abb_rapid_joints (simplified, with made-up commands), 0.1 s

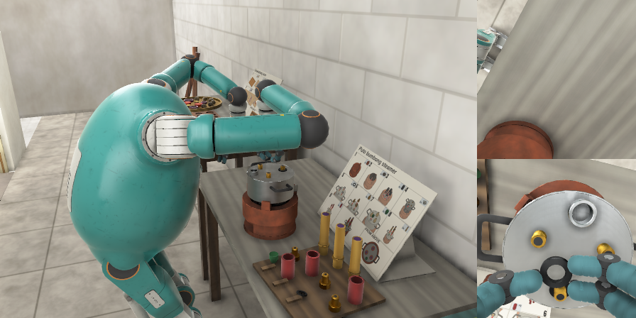R joints 101 40 -65 114 90 -96 -10, 391 -10 260, 5 1 -100, -25 97 0, 20, tips 0 -20 129, 12 17 131, -12 16 130. L joints 97 84 -84 133 -91 76 101, 363 245 191, 0 2 -100, 87 50 1, 126, tips 0 95 132, 12 -93 134, -12 -93 134. Torso joints 443. Base. Camera -85 -1190 769, 28 89 -37, 95 -30 -2
T_ROB_R: MoveAbsJ [101.3,40.0,-64.7,113.6,90.0,-96.3,-9.7], v10, fine, tool0;
T_ROB_R: g_MoveTo 19.6;
T_ROB_R: Set_thumb [0.0,-20.0,129.3];
T_ROB_R: Set_index [11.5,17.0,130.6];
T_ROB_R: Set_middle [-11.5,16.2,130.4];
T_ROB_L: MoveAbsJ [96.8,83.6,-84.4,133.0,-90.6,75.7,101.0], v10, fine, tool0;
T_ROB_L: g_MoveTo 126.1;
T_ROB_L: Set_thumb [0.0,94.5,132.0];
T_ROB_L: Set_index [11.5,-92.7,134.2];
T_ROB_L: Set_middle [-11.5,-92.6,134.2];
Set_torso [443.3];
Set_base [0.0,0.0,0.0];

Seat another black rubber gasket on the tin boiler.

T_ROB_R: MoveAbsJ [103.3,33.3,-66.4,109.9,89.0,-95.8,-7.0], v300, fine, tool0;
T_ROB_R: g_MoveTo 16.4;
T_ROB_R: Set_thumb [0.0,-18.7,128.9];
T_ROB_R: Set_index [11.5,15.3,130.2];
T_ROB_R: Set_middle [-11.5,15.5,130.4];
T_ROB_L: Set_thumb [0.0,95.2,131.4];
T_ROB_L: Set_index [11.5,-93.5,134.1];
T_ROB_L: Set_middle [-11.5,-93.6,134.0];
Set_base [0.0,-0.2,0.0];
